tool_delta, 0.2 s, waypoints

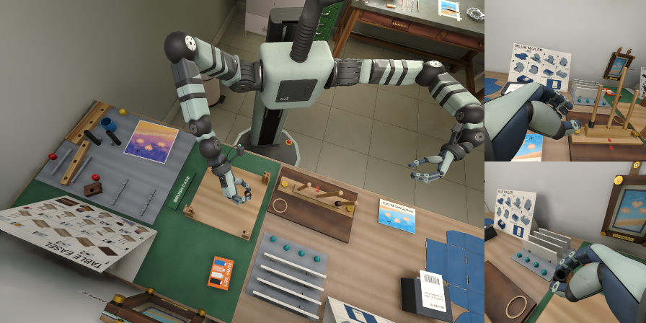R 42 750 225, 73 68 -8, -18 9 -98, 16, tips 13 23 104, 20 51 105, 5 52 105, -8 37 46. L 604 702 301, -87 49 5, 7 3 100, 20, tips 12 -23 105, 18 -55 105, 3 -55 105, -10 -56 102. Base. Camera 962, 3 91 42, 100 -3 0

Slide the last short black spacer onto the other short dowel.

R524494516514500487485t500508498i500497499m500494497r500500500 L500500500500500500499t500500500i500500500m500501500r500500500
